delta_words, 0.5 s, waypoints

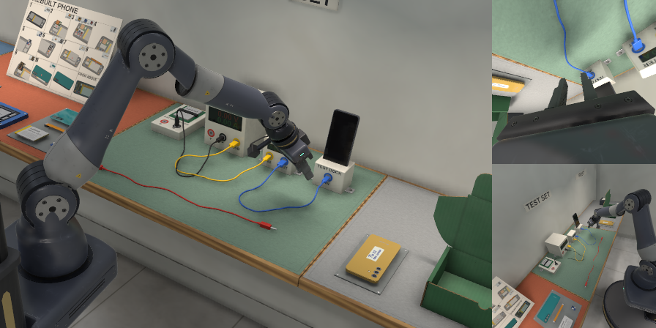R 203 799 1337, 47 84 26, -47 -1 88, 29. Base. Camera 910, 4 51 86, 100 -7 0

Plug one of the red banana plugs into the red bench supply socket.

R left 61 down 1 near 57 cw 34 tipleft 1 close 1 B500500500
